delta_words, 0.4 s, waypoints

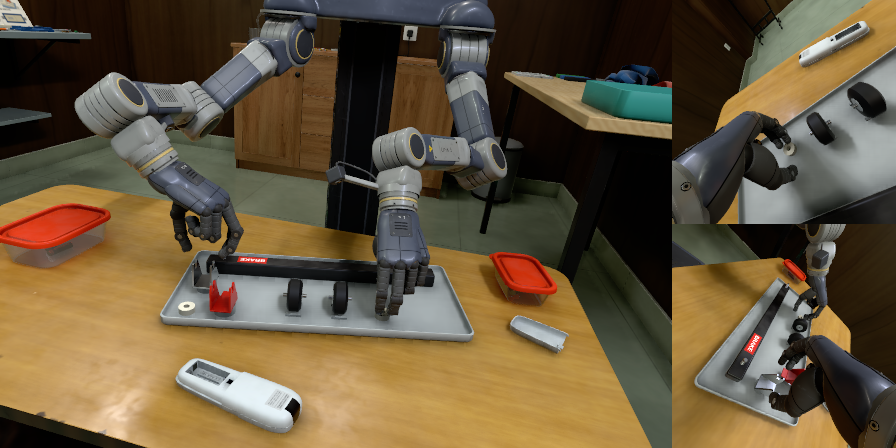R -180 320 614, 0 100 1, 100 0 -5, 44, tips 15 17 124, 24 76 125, 6 77 125, -10 40 66, -21 39 60. L 104 374 582, 0 100 0, -3 0 100, 34, tips 15 -22 125, 24 -71 125, 6 -71 125, -10 -40 66, -21 -39 60. Base. Camera 901, 3 40 92, 100 -8 0

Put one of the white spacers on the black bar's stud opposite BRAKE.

R right 0 open 1t500500500i500500500m500500500l500500500 L left 1 up 1 near 13 tipaway 0 open 1t500500500i500500501m500500500r500500501l501500500 B500500500
